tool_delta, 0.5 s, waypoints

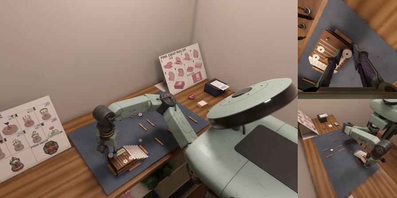R -177 780 608, 0 100 0, -97 0 24, 32. Base. Camera 1685, 0 60 80, 100 -1 0

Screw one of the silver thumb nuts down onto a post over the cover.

R500500500500500381500 B500500500
